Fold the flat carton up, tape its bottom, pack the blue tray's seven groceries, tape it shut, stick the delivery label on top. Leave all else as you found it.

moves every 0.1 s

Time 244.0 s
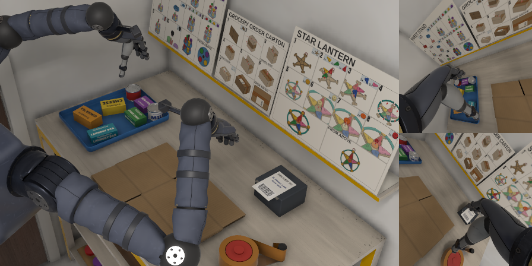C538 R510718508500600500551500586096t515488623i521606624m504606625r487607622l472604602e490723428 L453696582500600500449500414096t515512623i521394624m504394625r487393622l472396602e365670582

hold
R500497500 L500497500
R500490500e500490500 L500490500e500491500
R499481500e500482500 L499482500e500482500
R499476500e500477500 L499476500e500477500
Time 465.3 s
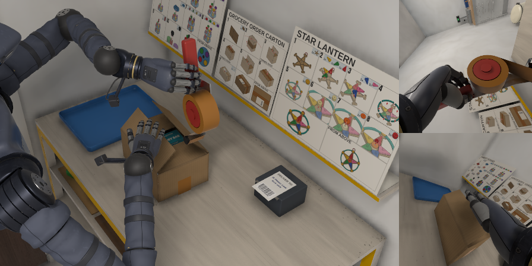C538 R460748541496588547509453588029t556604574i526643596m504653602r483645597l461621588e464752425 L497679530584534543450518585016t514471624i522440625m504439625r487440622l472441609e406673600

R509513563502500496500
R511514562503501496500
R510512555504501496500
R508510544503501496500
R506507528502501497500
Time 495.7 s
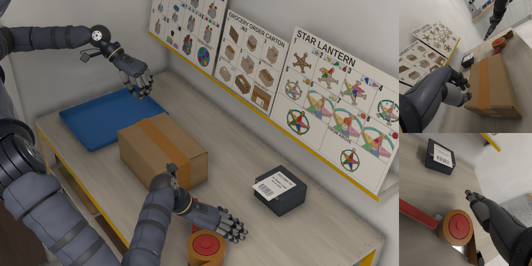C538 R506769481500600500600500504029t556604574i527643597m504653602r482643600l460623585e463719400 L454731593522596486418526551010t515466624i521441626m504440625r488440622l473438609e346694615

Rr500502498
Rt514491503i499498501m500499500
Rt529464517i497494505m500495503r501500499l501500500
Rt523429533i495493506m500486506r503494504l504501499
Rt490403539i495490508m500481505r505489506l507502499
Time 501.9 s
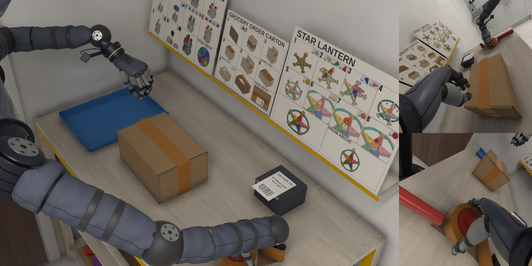C538 R527782473500600500440500580096t514485622i523616619m504611623r487608621l472603603e482705420 L454731593522597486418526551010t515466624i521441626m504440625r488440622l473438609e346694615

Rt500487493i499509492m500509494r500509495l500510493
Rt500489492i499505495m500505496r500508495
Rt501494495i499499500m500501499
Rt501501500i499495504l499502498
Rt502503502i500494504
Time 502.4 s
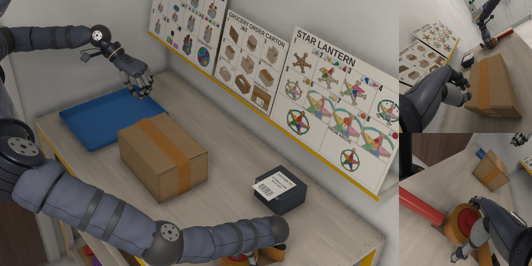C538 R527782473500600500440499580096t514475615i521620615m504617619r487617616l472613596e482705420 L454731594522597486418526551010t515466624i521441626m504440625r488440622l473438609e346694615

hold
Rt500501501i500498501l500500501
hold
R500495500t500494497i500509494m500509494r501507494l499507494
R500484500t498487489i500514489m500513489r501510492l499509491e503489491
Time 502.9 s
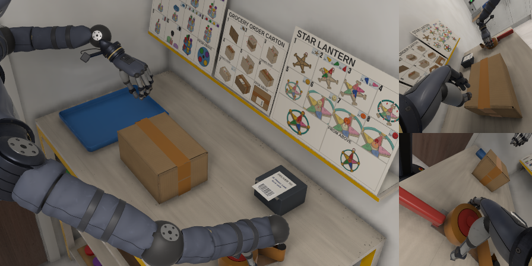C538 R527781473500600500440499580096t515476617i521617617m504618618r487619615l471614595e482704420 L454731594522597486418526551010t515466624i521441626m504440625r488440622l473438609e346694615

R500474499t499488490m500512490
R499471499t500494493r500508493l499505494
R499476500t501498497l499504495
R500488500
hold
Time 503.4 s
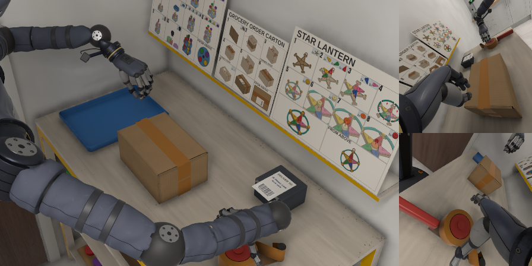C538 R527769472500600500440500580096t515464607i521630607m504630609r488631605l470624585e483699414 L453731593522597486418526551010t515466624i521441626m504440625r488440622l473438609e346694615

hold
hold
hold
Rt500501502i500497503m500499501
Rt502507507i500490509m500494505r500497503l500499501
Rt502515512i500480515m500488510r500494507l501494507
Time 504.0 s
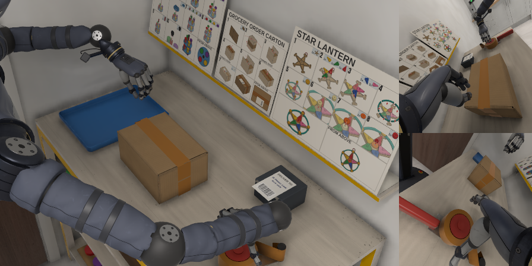C538 R527769472500600500440499580096t516467611i521625612m504627611r488630606l470624585e483699414 L454731593522597486418526551010t515466624i521441626m504440625r488440622l473438609e346694615

Rt500520513i500482513m500485512r500484513l501491510
Rt501517510i500485509m500483511r500480514l502484514
Ri500492504m500488507
Rt501505502m500492504r500490505l501491507
Rt498502501l500496503
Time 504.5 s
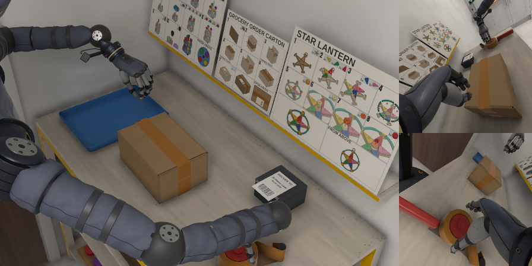C538 R527769472500600500440499580096t517487623i521606624m504608625r488608621l472607601e483699414 L454731593522597486418526551010t515466624i521441626m504440625r488440622l473438609e346694615

R500499501499500499500t498504501i500496501m500494501r500494501l500495503
R501496504494505498500t498512501i500488501m500487500r500487500l501489506
R502491508488511496500t500514501i500487501m500487500r500487500
R502486513482517494500t500513501i500487500m499488500r500488500
R502484517477521493500i500488500m499488500r500488500l500491503
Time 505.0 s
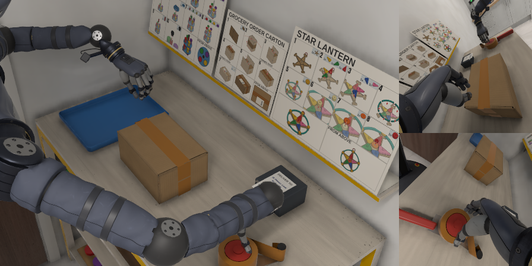C538 R528765476505598479457521588075t515501624i521590625m504592625r488592621l473596607e484695414 L454731593522597486418526551010t515466624i521441626m504440625r488440622l473438609e346694615

R503483519476524491500i500488500m500488500r500488500l500489503
R504483520476526489500i500488500m500488500r500488500l500490502
R504484520479527486500t500501498i500488500m500488500r500488500l500487500
R504486519483527483500t500507499i500489500m500488500r500488500l500488500
R504488518487526479500t500510500i500495500m500495500r500495500l500490500e506488522
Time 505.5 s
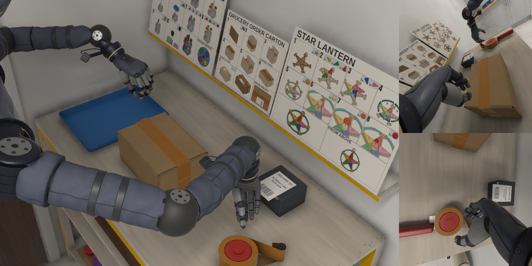C538 R530757484506582443504557582053t515506624i521573625m504575625r488575622l473578609e489687425 L454731594522597486418526551010t515466624i521441626m504440625r488440622l473438609e346694615

R504490518490526476500t500512500i500496500m500495500r500495500e504489520
R503491518495524473500t500512500e503493518
R503493518500522471500t500502500m500499500
R503494518506520470500t501514497i500492498m500495499
R503496517510517470500t500505500i500501500m500499500
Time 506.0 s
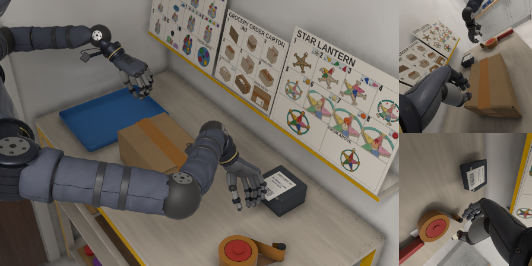C538 R533752494519573435568538563029t515523624i521566625m504569625r488570622l473573609e491685434 L454731594522597486418526551010t515466624i521441626m504440625r488440622l473438609e346694615

R503497517515513470500t501514497i500494498m500497499
R503499516519509470500t499498501i500504501m500502501
R502501515523505472500e496515493
R502503514526501475500e495516489
R503505514528497478500e493519484
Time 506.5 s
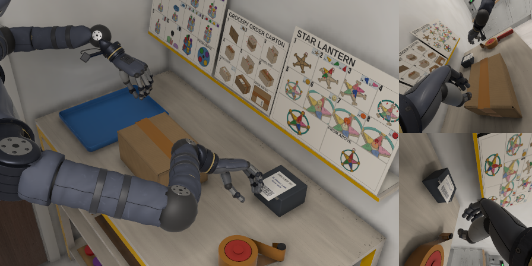C538 R536752504552577462579475556030t515524624i521569625m504570626r488570622l473573609e489692432 L454731594522597486418526551010t515466624i521441626m504440625r488440622l473438609e346694615

R503508513530493481500e491522482
R504511512531489484500e490521479
R504513512532486488500e489521480
R505516512532483492500e488520483
R506517512530481494500e488520488
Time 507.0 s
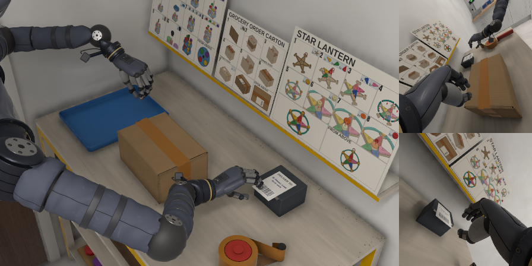C538 R538758514571568521555429543031t515524624i521570625m504570626r488570622l473573609e483703423 L454731593522597486418526551010t515466624i521441626m504440625r488440622l473438609e346694615

R505516509525482496500e490518495
R503513507519486498500e493514502
R502507504511492499500
hold
R500500500
